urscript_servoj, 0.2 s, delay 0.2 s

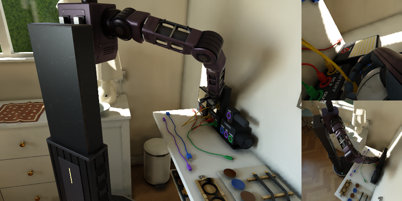R joints 25 81 -70 86 8 6 34, 411 -444 142, 32 -27 -91, 75 66 6, 0, tips 17 31 90, 17 45 92, 6 37 54, -8 36 47, -18 35 43. Torso joints 895. Base. Camera -600 -649 592, 80 46 -39, 50 -87 1
servoj([0.4304, 1.4092, -1.2278, 1.4998, 0.1451, 0.1018, 0.5886])
rq_move(255)
set_thumb([0.017, 0.031, 0.090])
set_index([0.017, 0.045, 0.092])
set_middle([0.006, 0.037, 0.054])
set_ring([-0.008, 0.036, 0.047])
set_little([-0.018, 0.035, 0.043])
set_torso([0.895])
set_base([0.000, 0.000, 0.0000])

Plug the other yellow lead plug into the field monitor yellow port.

servoj([0.5113, 1.3948, -1.3009, 1.4319, 0.1049, 0.1411, 0.6387])
set_thumb([0.015, 0.036, 0.088])
set_index([0.017, 0.039, 0.089])
set_middle([0.006, 0.037, 0.053])
